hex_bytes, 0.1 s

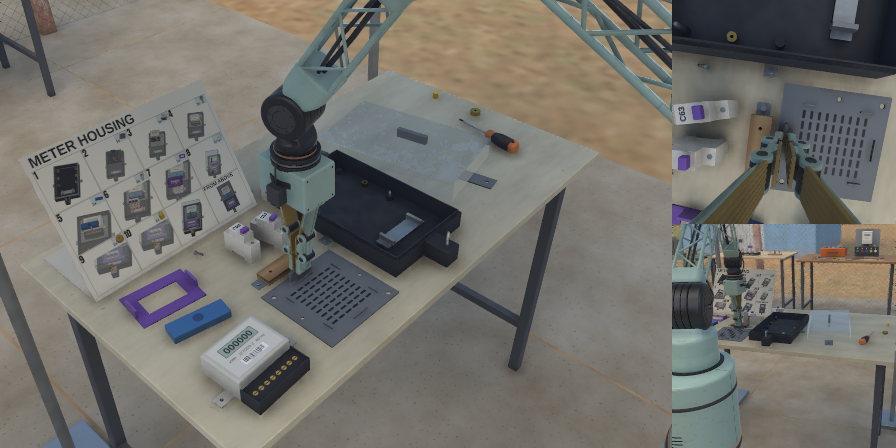R -68 922 1045, 0 100 0, 74 0 -68, 5. Camera 966, 0 62 78, 100 0 0

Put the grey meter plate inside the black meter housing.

8008007C1800800800FF4
